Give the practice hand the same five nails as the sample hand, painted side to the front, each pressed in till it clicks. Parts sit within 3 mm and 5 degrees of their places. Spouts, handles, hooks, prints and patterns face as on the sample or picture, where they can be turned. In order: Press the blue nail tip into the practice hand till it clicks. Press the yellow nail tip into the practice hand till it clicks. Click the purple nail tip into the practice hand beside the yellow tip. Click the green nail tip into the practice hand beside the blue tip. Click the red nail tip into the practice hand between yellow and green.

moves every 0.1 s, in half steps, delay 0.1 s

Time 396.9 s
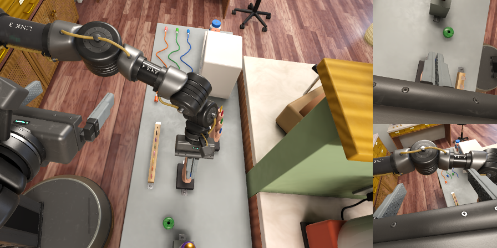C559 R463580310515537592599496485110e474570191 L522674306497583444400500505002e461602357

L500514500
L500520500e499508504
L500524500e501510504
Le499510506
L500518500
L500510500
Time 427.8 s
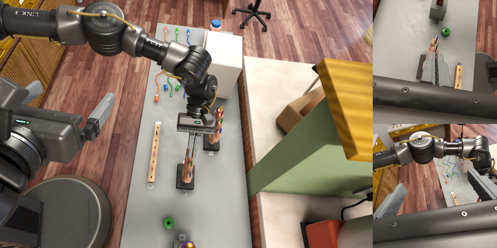C559 R463580310515537592599496485110e474570191 L523667320497573431400500505008e461601375

hold
hold
hold
L500490502
L499478506
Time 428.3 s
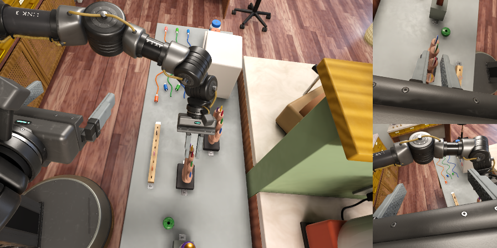C559 R463580310515537592599496485110e474570191 L523667320497573431400500505021e461601374

L493458513
L479438519
L454436519
L424456514498500501500
L415472509496500501500
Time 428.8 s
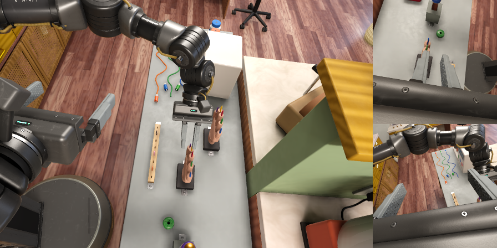C559 R463580310515537592599496485110e474570191 L517655323497573431400500504021e459595386

L426474506
L446476503
L463484499498502501500
L480492499
L492496500
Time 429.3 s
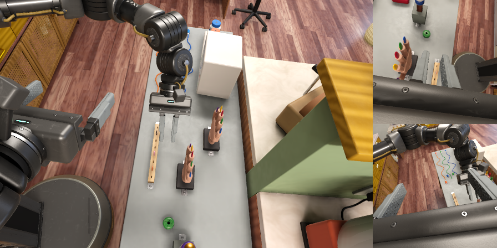C559 R463580310515537592599496485110e474570191 L502650324497571430400500505021e451599406

hold
L498500500500500500500
hold
hold
hold
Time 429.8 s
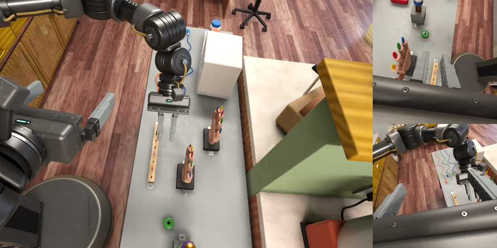C559 R463580310515537592599496485110e474570191 L502650324497571430400500505021e451599407

hold
hold
hold
hold
hold
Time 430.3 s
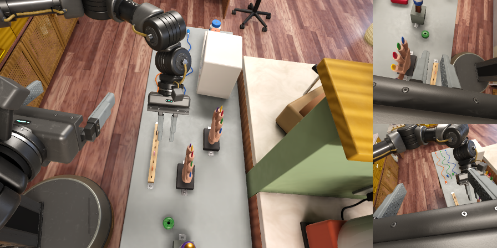C559 R463580310515537592599496485110e474570191 L502650324497571430400500505021e451599407

L500500500
hold
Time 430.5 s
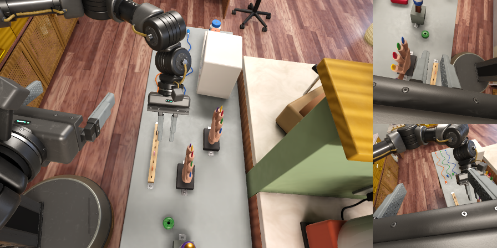C559 R463580310515537592599496485110e474570191 L502650324497571430400500505021e451599407

hold
hold
hold
hold
L500500500
done
